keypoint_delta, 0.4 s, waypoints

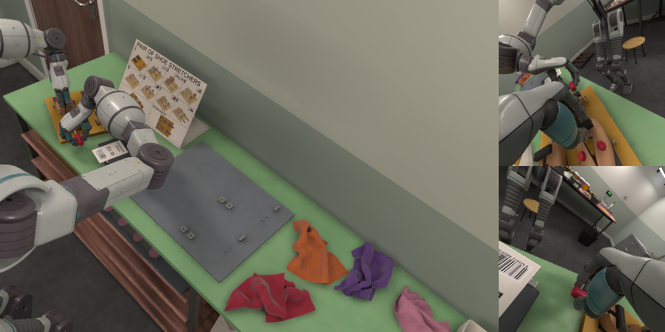R -530 1253 1200, -6 99 11, -85 1 -53, 16, tips 20 35 153, 34 71 155, 10 71 155. L -630 1226 1386, 0 100 1, -48 -1 88, 11, tips 21 -41 153, 34 -73 155, 9 -73 153. Base. Camera 1303, 9 74 67, 99 -13 0

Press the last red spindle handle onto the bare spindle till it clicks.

R494501503490500491515500508t503532489i497485494m497484492 L499508501506501488495501507t504471489i497516494m499512495
